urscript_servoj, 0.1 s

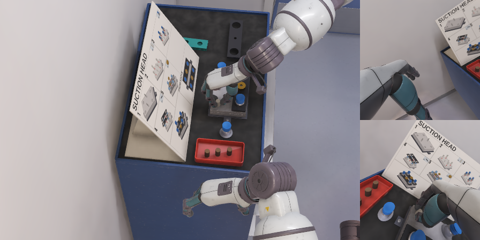R joints 7 118 40 122 81 -60 60, 693 -307 1018, 3 -1 -100, 100 -4 4, 5, tips 22 45 153, 34 70 155, 9 71 154. L joints 146 46 -74 116 80 -97 67, 683 123 1140, 0 0 -100, -100 0 0, 119, tips 22 14 152, 30 -130 154, 6 -130 154. Torso joints 268. Base. Camera 709 729 2489, 6 -54 -84, -100 -8 -2
servoj([0.1237, 2.0575, 0.7039, 2.1379, 1.4054, -1.0554, 1.0540]) # right
rq_move(243) # right
set_thumb([0.022, 0.045, 0.153]) # right
set_index([0.034, 0.070, 0.155]) # right
set_middle([0.009, 0.071, 0.154]) # right
servoj([2.5423, 0.8107, -1.2978, 2.0198, 1.3933, -1.7002, 1.1689]) # left
rq_move(0) # left
set_thumb([0.022, 0.014, 0.152]) # left
set_index([0.030, -0.130, 0.154]) # left
set_middle([0.006, -0.130, 0.154]) # left
set_torso([0.268])
set_base([0.000, 0.000, 0.0000])

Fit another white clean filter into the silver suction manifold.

servoj([0.1188, 2.0556, 0.6996, 2.1425, 1.3944, -1.0505, 1.0609]) # right
rq_move(255) # right
set_thumb([0.022, 0.054, 0.151]) # right
set_index([0.033, 0.065, 0.153]) # right
set_middle([0.009, 0.067, 0.152]) # right
set_base([0.000, 0.000, 0.0003])
